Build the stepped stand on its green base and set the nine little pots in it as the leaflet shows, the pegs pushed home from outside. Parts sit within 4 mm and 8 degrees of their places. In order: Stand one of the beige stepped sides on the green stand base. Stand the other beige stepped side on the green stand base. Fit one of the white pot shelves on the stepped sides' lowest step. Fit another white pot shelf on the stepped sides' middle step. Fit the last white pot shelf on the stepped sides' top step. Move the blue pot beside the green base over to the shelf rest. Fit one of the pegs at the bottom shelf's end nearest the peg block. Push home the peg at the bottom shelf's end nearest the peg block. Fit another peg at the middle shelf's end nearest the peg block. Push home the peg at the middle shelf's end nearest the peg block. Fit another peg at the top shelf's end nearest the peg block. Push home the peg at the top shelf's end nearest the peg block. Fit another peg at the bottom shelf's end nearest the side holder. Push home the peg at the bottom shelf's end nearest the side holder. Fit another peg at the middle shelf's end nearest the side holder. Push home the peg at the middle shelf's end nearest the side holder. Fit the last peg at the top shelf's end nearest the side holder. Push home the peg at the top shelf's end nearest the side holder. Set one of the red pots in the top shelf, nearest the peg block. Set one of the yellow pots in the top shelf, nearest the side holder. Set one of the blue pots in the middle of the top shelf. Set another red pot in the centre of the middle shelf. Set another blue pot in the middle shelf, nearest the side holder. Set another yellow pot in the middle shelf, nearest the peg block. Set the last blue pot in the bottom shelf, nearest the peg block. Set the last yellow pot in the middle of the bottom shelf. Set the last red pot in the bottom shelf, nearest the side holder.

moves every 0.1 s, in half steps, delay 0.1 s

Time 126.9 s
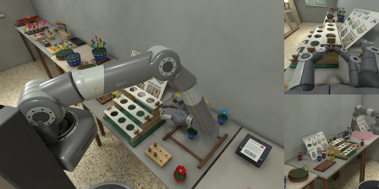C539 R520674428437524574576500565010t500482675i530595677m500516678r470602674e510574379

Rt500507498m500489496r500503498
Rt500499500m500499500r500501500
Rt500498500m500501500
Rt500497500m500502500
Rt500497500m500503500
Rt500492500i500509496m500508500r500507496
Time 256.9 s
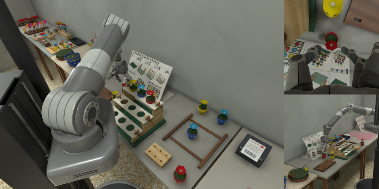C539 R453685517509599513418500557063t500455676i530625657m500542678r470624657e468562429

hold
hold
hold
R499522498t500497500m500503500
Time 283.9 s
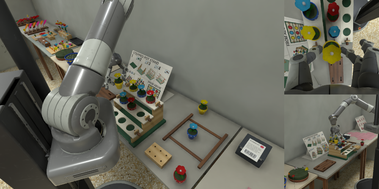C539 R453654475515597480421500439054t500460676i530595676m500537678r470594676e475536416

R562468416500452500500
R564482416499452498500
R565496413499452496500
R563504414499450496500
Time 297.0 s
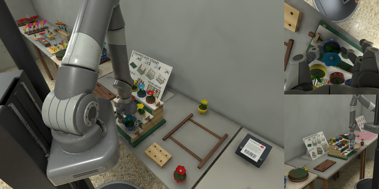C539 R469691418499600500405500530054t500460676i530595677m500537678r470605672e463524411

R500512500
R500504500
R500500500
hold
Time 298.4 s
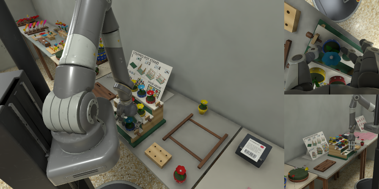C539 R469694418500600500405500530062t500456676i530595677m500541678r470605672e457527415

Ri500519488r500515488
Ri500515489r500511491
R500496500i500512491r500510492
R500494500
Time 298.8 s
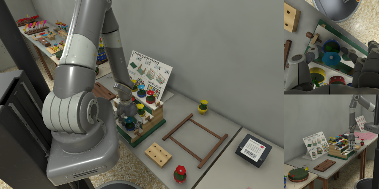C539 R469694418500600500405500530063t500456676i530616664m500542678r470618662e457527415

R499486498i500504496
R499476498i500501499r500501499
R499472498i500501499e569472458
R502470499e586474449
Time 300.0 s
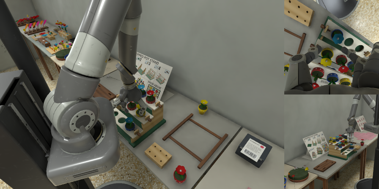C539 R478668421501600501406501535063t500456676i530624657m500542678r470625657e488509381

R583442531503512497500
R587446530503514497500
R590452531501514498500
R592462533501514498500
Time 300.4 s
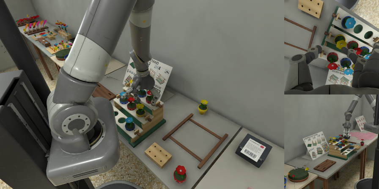C539 R496655428503600502410502544063t500456676i530624657m500542678r470625657e492506368

R595476534503516497500
R599494535503516497500
R601508534503516497500
R601516534503516497500
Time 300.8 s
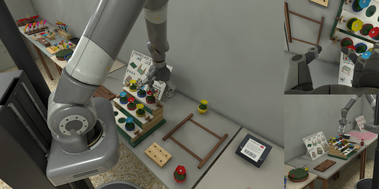C539 R518650435505600504416502554063t500456676i530624657m500542678r470625657e499509366

R596522533505514496500
R594530532505514496500
R592540531503514497500
R589550529503514495500
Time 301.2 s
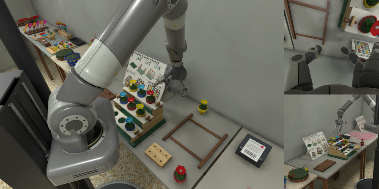C539 R540655442507600506423502563063t500456676i530624657m500542678r470625657e509519370

R585556530505514495500
R583556531505512496500
R583556529505512496500
R583558529505514496500
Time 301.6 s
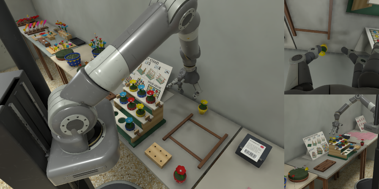C539 R559666449509599507430501571063t500456676i530624657m500542678r470625657e519535376

R583558531505512496500
R583558531505512495500
R574552527503512495500
R558542521503508497500
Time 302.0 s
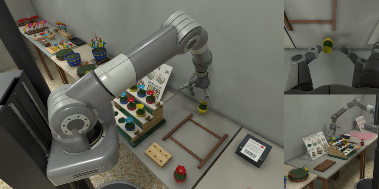C539 R578679455511599508438500578063t500456676i530624657m500542678r470625657e525554383

R537526515503504497500
R516510506503502497500
hold
R498500501
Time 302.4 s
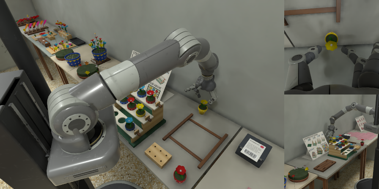C539 R587686458512599509441500581063t500456676i530624657m500542678r470625657e527565386

hold
hold
hold
hold
hold
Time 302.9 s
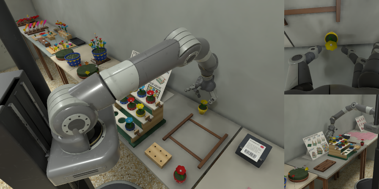C539 R587686458513599510441500581063t500456676i530624657m500542678r470625657e527565386

hold
R501500502
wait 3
R500522500t500497500m500503500
R502546499
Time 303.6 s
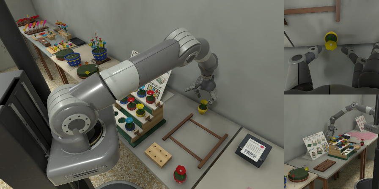C539 R587686459513599510441500581063t500456676i530624657m500542678r470625657e527565386

R502562499
R502562501
R498554501
R500538500
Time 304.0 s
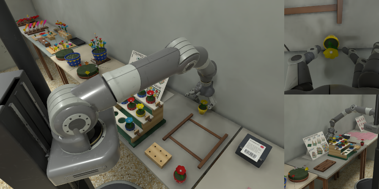C539 R588698459512599509441500581067t500453676i530624657m500544678r470625657e528575388

R502518499
R499506498
hold
hold
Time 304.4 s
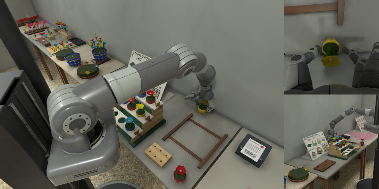C539 R587703459513599509441500581068t500453676i530624657m500544678r470625657e527579389

Rt500504500m500496500
Rt500507500m500494500
Rt500504499i500498501m500494499r500498501
Rt500503500i500500499m500497500r500500499
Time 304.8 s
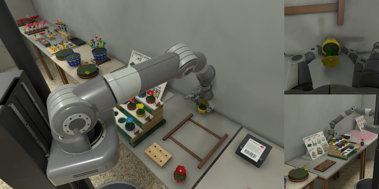C539 R587703459513599510441500581060t500457676i530624657m500541678r470624657e528579389

Rt500505500i500501499m500495500r500501499
hold
Rt500501500m500499500
Rt500502500i500498502m500494499r500498502
Rt500505499i500494505m500489498r500493506
Rt500508498i500493506m500487497r500493506
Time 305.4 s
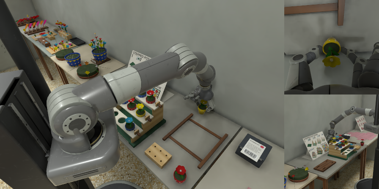C539 R587703459513599510441500581056t500459676i530625657m500539678r470625657e528579389

R500498500i500492506r500492506
R500494500t500509498i500492506m500487497r500492506
R500490500i500492506r500492506
R498480499i500492505r500492505
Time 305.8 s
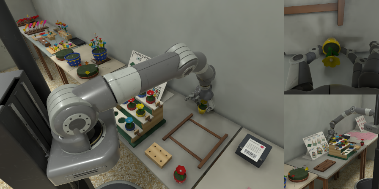C539 R587703459513599510441500581054t500460676i530616664m500537678r470616664e528579389

R491468498i500492505r500492505
R474452495498496501500i500492505r500492505
R454440490498492501500i500492505r500492505
R436432487500490500500i500492505r500492505e493406473
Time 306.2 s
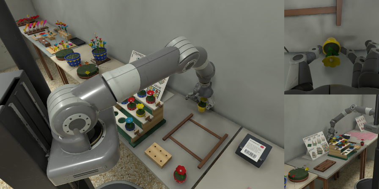C539 R585696458513599509440500580054t500460676i530606670m500537678r470606670e527570387

R425430485501488502500i500491504r500492504
R423430484499486502500
R423430484499486502500
R421430485499488502500i500498501r500497501
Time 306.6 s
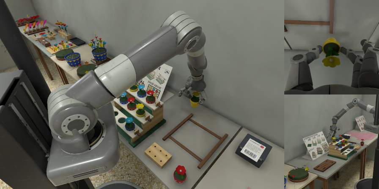C539 R569681455512599511433500574054t500460676i530596675m500537678r470597675e524549382

R421430485499488502500
R421432485499486502500
R423432484499486502500
R422432487499488502500
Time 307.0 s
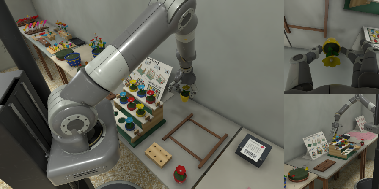C539 R552665452511599512426500567054t500460676i530594676m500537678r470594676e516531376

R419432485499488502500
R417436484498486501500
R415440484498486501500
R410448483499484502500
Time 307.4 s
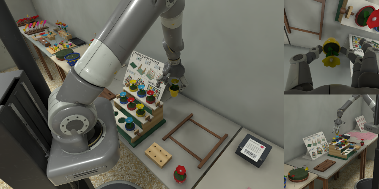C539 R534651448510599512419500559054t500460676i530594676m500537678r470594676e505516370

R406456483499484502500
R402468484499484502500
R400478482499484502500
R397488481501482502500
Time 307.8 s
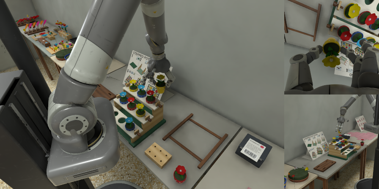C539 R513641444508599513413500549054t500460676i530594676m500537678r470594676e493505365

R397498481501482502500
R399512480501484502500
R402524482500484500500
R404534483498484501500
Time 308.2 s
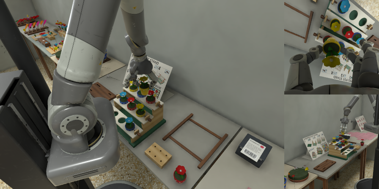C539 R490641440506599514407500537054t500460676i530594676m500537678r470594676e483499363

R406544483501484502500
R414554482501484502500
R422560482500486500500e491520558
R440566487500490500500e506532565
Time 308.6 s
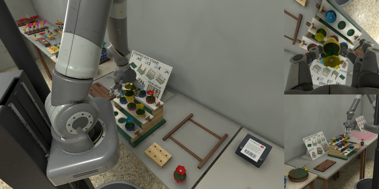C539 R470650436504599515403500525054t500460676i530594676m500537678r470594676e477500372

R459572493501494502500e507540571
R470572496501496502500e501542572
R476570494500496500500e493544571
R479568493502496499500e496548568
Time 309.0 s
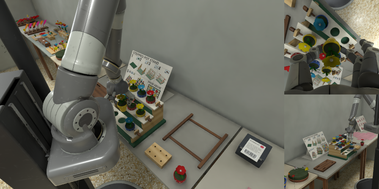C539 R459666434503599515402500520054t500460676i530594676m500537678r470594676e478508388

R484564496e512552557
R489556499
R494538500500498500500
hold
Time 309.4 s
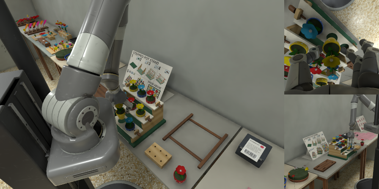C539 R455681433503599515402500518054t500460676i530594676m500537678r470594676e480520401

hold
hold
hold
R500502500
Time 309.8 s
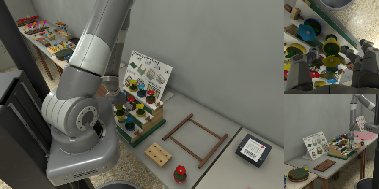C539 R455683433503599515401500517054t500460676i530594676m500537678r470594676e481522402

R500510500
R500518500
R500522500
R500522500502500499500
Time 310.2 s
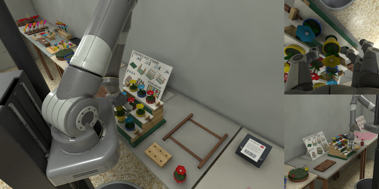C539 R455685433502599515401500517054t500460676i530594676m500537678r470594676e483524404

R500526500
R502532499
R502530499
R499520498
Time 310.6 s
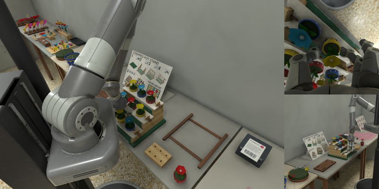C539 R455691433503599516401500517054t500460676i530594676m500537678r470594676e487531407

R499510498
hold
hold
hold
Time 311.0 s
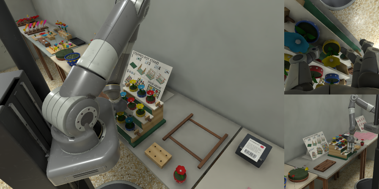C539 R455694433503599516401500517054t500460676i530594676m500537678r470594676e489535409

R500498500
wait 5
R499500498
hold
hold
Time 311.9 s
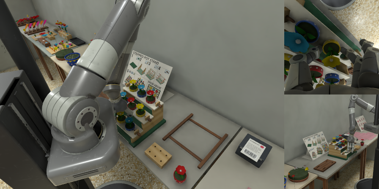C539 R455694433503599516401500517054t500460676i530594676m500537678r470594676e489535408

hold
Rt500504500m500493499
Rt500499500m500499500
Rt500498500m500502500
Rt500497500m500503500
Rt500497500m500504500
hold
Rt500499500i500511494r500511494
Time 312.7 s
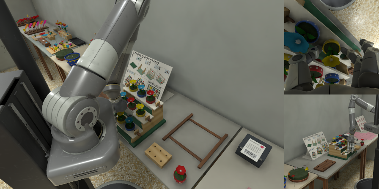C539 R455694433503599516401500517061t500456676i530594676m500541678r470594676e489535408

Ri500520489r500520489
Ri500520489r500520489
R500498500i500515490r500515490
Ri500512491r500512491
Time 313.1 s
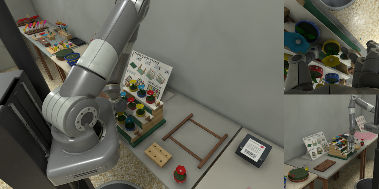C539 R455694433503599516401500517062t500456676i530613666m500542678r470613666e489535408

R500496500i500509492r500509492
R500484500
R499466498i500503497r500503497
R499448498e463442473
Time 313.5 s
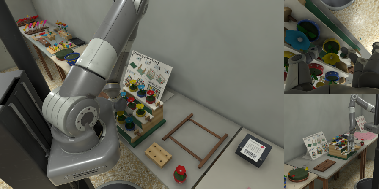C539 R455691433503599516401500517062t500456676i530623658m500542678r470623658e488533408

R499438498
R507436494498500499500i500501500
R520438482493498498500r500501500e463432448
R535450469491494498500e491450446
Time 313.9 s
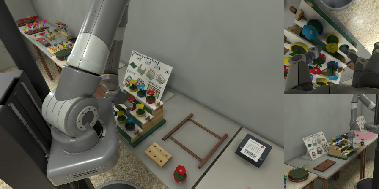C539 R456678432503599515401501517062t500456676i530625656m500542678r470624657e479518400

R553476450487490497500
R566496438484488496500
R571506433482488495500
R573510428480488495500
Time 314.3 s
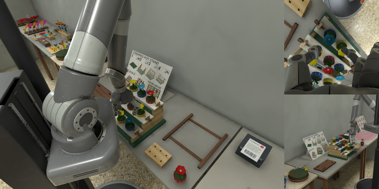C539 R468673420505600506400505509062t500456676i530625657m500542678r470625657e480511389

R573512428480488495500
R573512428481486497500
R573512428481486497500
R573512426480488495500
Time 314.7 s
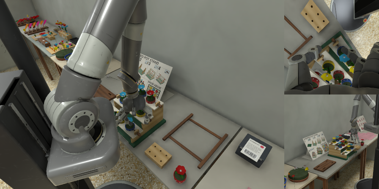C539 R485676404507599492400507498062t500456676i530625657m500542678r470625657e490512383

R570512424481488497500
R566514425482486497500
R566514424482488497500
R565514422481488497500
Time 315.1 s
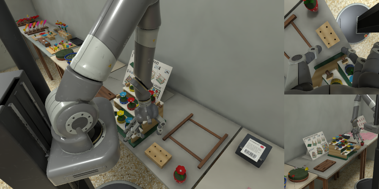C539 R500679386511597479401508487062t500456676i530625657m500542678r470625657e498515379

R565516420481488497500
R563516420481488499500
R563516420481488499500
R563516420481488499500
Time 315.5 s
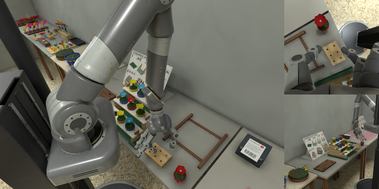C539 R514682368513593466403505477062t500456676i530625657m500542678r470625657e505519377

R563518420481488499500
R557516430481490499500
R545510446485492500500
R530506465491494498500
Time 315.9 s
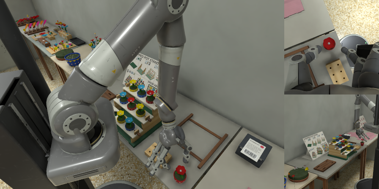C539 R527686351515588455405501469062t500456676i530625657m500542678r470625657e511525376

R514502484
hold
hold
hold
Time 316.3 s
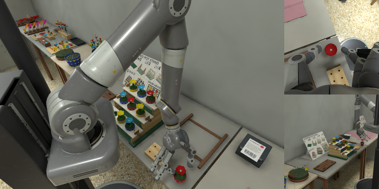C539 R530686348517587453406500467062t500456676i530625657m500542678r470625657e513527377

hold
R501524502t500497500m500503500
R501548504
R503560503498500501500
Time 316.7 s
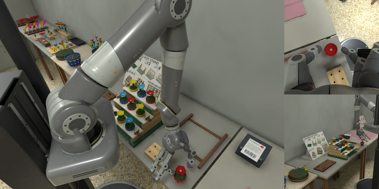C539 R530690348517587453406501467064t500455676i530625657m500543678r470625657e514529378

R503562503
R498552501
R498536501
R500518500
